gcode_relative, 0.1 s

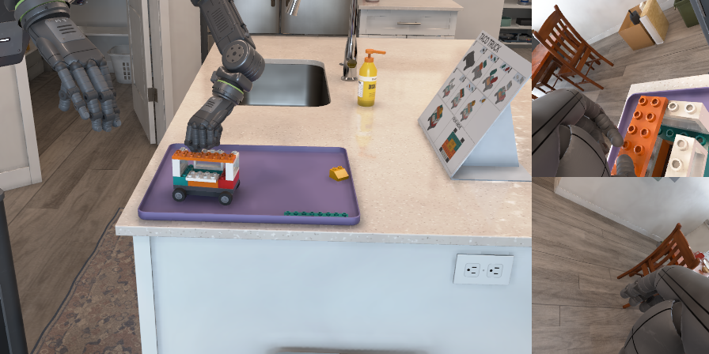R 576 -81 339, 0 0 -100, 100 0 0, 81, tips 13 -10 103, 18 89 104, 3 90 105, -11 90 102, -24 88 86. L 356 335 108, 0 -1 -100, 10 99 -1, 3, tips 14 -27 90, 15 -50 91, 6 -36 61, -8 -34 55, -18 -33 49. Base. Camera 1247 -535 588, -59 70 -40, 76 64 1

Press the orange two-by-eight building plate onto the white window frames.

T2 G91 G1 X-0.4 Y-0.6 Z0.3 A0.1 B0.5 C-0.7 S2.4
T2 M100 (middle) 0.0 0.1 -1.8
T2 M100 (ring) 0.0 0.0 -1.8
T2 M100 (little) -0.1 0.1 -1.9
